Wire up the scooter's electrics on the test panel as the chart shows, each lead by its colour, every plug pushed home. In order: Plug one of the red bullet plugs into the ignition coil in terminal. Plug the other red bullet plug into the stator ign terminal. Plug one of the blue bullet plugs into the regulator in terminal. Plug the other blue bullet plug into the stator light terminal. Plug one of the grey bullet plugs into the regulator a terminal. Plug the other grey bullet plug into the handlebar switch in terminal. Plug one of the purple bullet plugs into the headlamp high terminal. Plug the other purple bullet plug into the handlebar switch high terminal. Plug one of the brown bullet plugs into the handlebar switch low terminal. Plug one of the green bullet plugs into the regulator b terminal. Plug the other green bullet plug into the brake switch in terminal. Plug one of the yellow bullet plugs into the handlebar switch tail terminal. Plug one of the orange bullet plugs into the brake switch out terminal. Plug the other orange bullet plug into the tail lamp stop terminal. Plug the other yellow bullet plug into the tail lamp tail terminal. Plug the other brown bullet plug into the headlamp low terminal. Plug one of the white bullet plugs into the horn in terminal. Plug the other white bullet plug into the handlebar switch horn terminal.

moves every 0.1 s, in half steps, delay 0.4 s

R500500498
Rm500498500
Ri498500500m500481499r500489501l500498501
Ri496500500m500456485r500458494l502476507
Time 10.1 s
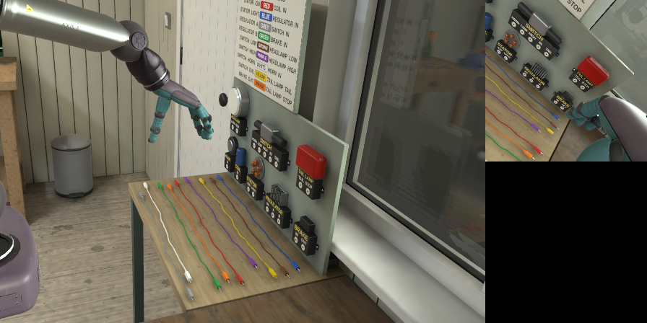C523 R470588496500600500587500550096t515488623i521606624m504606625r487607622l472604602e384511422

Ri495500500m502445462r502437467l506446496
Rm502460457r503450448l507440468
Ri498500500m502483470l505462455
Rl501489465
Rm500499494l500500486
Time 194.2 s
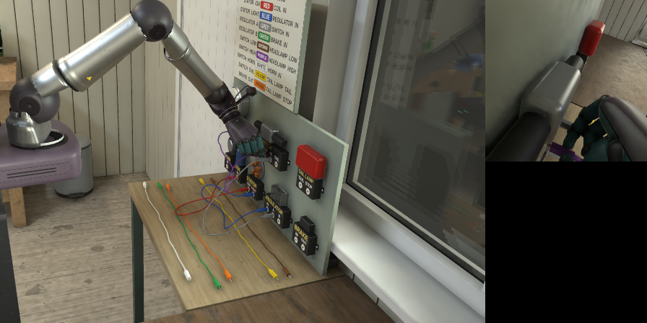C523 R521631576539592502542485410000t515535606i519556608m507545562r490543556l478542551e447534543

hold
hold
R502498504t506518488i504482487
R498498498500500500500t505513493i503487492
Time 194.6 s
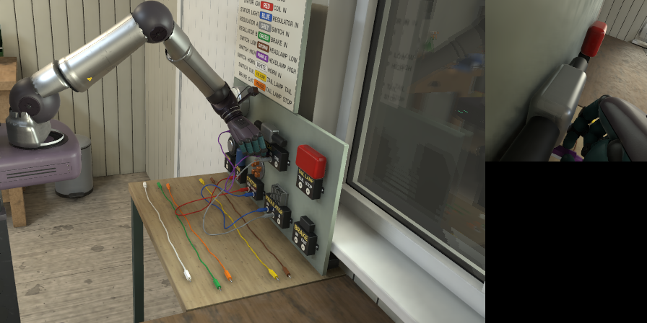C523 R522631577539592502542485410000t514536606i519556608m507545562r490543556l478542551e447535544

R496498496t502504498i501495498
Rt500499500i500501500
Rt500497500i500503500
Rt500495501i500505500
R496500496t502493502i499507500m500499505r500499502l501498502
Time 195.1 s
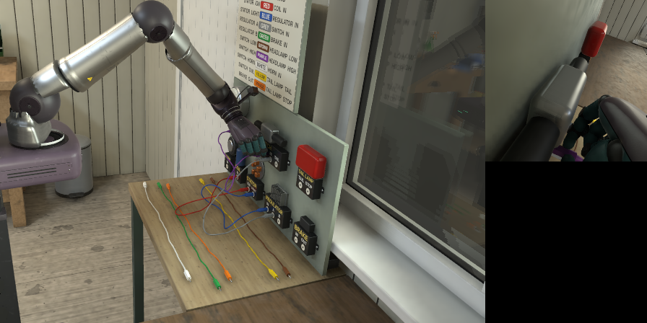C523 R522631577540592503542485410000t514536606i519556608m507545562r490543556l478542551e447535543

Rt503498500i499505500m500499506r500498506l500499503
Rm500500506r500498506l500498506
R498498498t502502499m500500506r500499502
Rm500500506r500500502l500500503
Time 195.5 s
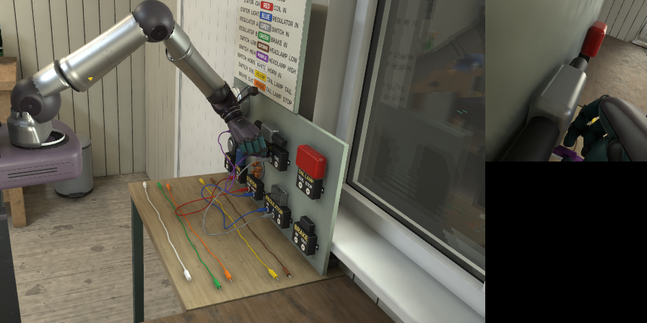C523 R522631577539592502542485410006t514531607i519560608m507545562r490543556l478542551e447534543

R498498498r500500503l500500502
R494492497i500500499
R487484493t500494500i499506500
R476474484t500491500i499509499r500500502l501500501
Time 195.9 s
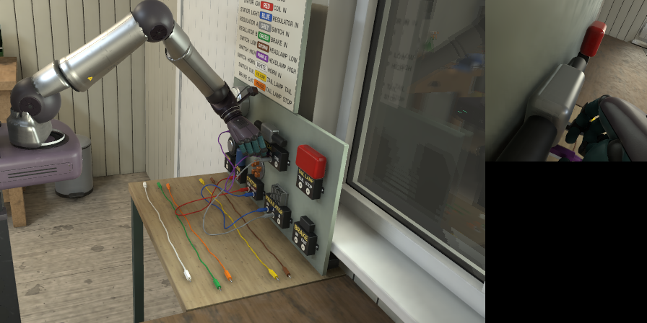C523 R522631576539592502542484410008t517531607i518563608m507544571r490540562l478539557e447534543

R467470471i499507500
R468470445502508498500
R475476416502518498500
R488486391504528498500e483478452
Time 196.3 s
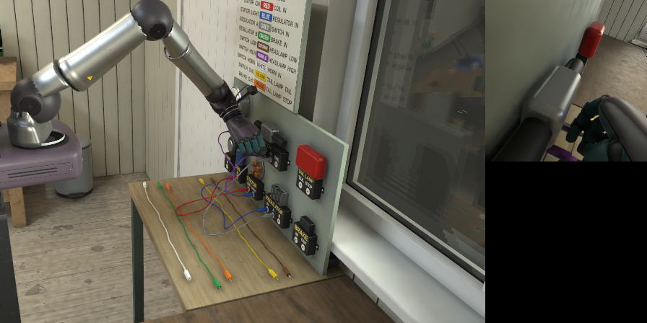C523 R521630576539592502542484410012t517528607i517567608m507544574r490540565l478539559e446533543

R501496373504534498500e491490449
R508510366506536497500e500500448
R512524366506538497500
R515544374506538497500
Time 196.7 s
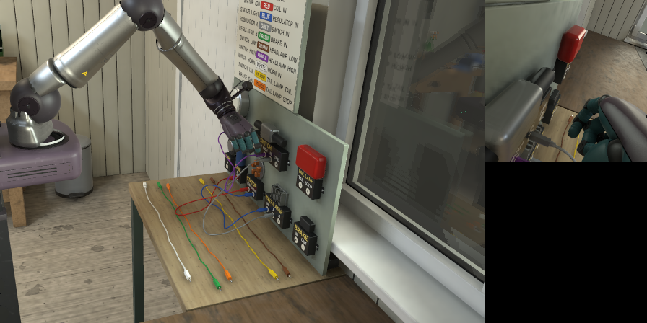C523 R516625567540591501536485408021t517522607i517572608m507544574r490540566l479539559e442527538

R516564382504538496500
R519582395504538496500
R518596406504538496500
R519604414506538495500
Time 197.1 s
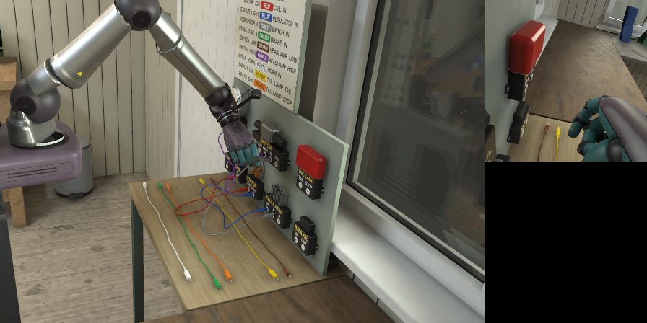C523 R518627545541591496517488402021t517522607i517572608m507544574r490540566l479539559e441526530

R519608417506536495500
R520610419506536495500
R520608421504536498500
R521604429504534498500
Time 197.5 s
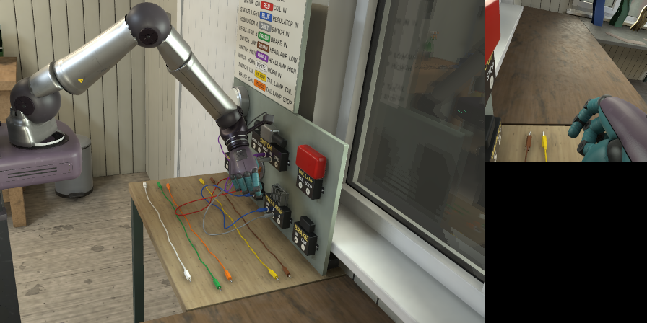C523 R521641527541590489495490401021t517522607i517572608m507544574r490540566l479539559e447534525

R520594438504530498500
R519580454502520498500
R517562470
R512538485
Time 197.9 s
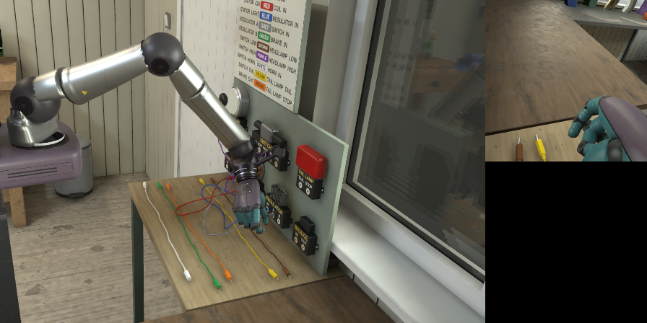C523 R525660514540590483474493404021t517522607i517572608m507544574r490540566l479539559e456550522

hold
hold
R498500500
hold
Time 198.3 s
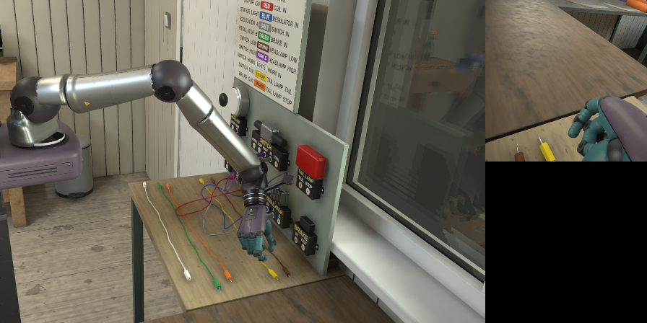C523 R529674506538590479463494407021t517522607i517572608m507544574r490540566l479539559e461566521

hold
R498498500
hold
hold
R498498502
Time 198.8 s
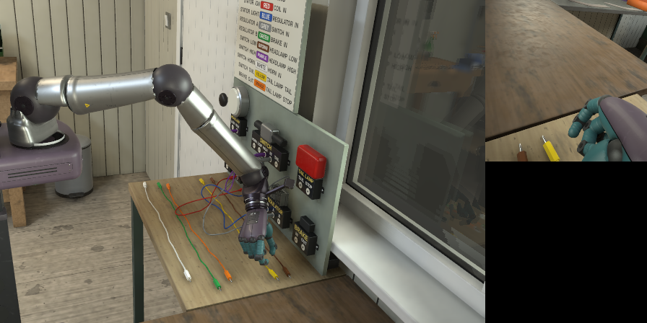C523 R529674506539590479463494407021t517522607i517572608m507544574r490540566l479539559e461567521

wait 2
R514502501
R532508499
R548516497
R550524497502502498500
R542530498
R530534497
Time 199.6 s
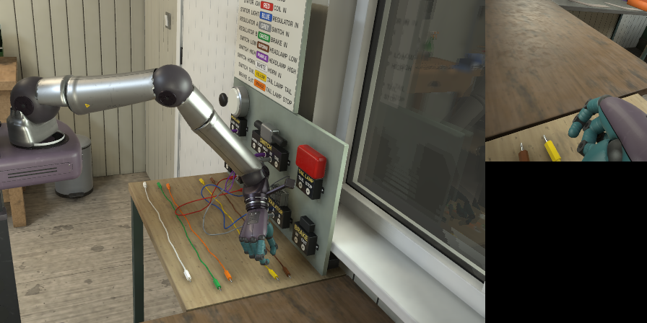C523 R531675506539590479463494407021t517522607i517572608m507544574r490540566l479539559e461567521

R516532498
R508528499
R502518502
R498512500
